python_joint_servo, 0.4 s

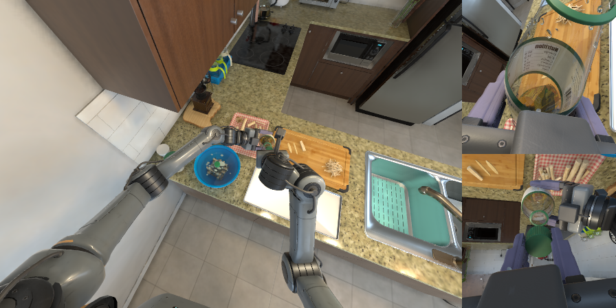R joints 20 -5 -18 116 -67 -101 -110, 527 -49 1290, 69 3 -72, -17 98 -12, 31. L joints 46 14 -51 57 -38 7 -18, 662 -47 1152, 39 -83 -40, -72 0 -70, 70. Torso joints 780. Base. Head 15 63. Camera 221 16 1813, 44 12 -89, 26 -97 0
right.servo_j([0.352, -0.086, -0.322, 2.026, -1.173, -1.759, -1.920])
right.gripper.move(0.031)
left.servo_j([0.811, 0.250, -0.896, 0.988, -0.658, 0.115, -0.323])
left.gripper.move(0.070)
torso.move(0.780)
base.move(0.000, 0.000, 0.000)
head.move(0.261, 1.099)

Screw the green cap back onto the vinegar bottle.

right.servo_j([0.353, -0.086, -0.322, 2.025, -1.173, -1.759, -1.919])
right.gripper.move(0.000)
left.servo_j([0.810, 0.252, -0.896, 0.991, -0.653, 0.117, -0.327])
left.gripper.move(0.066)
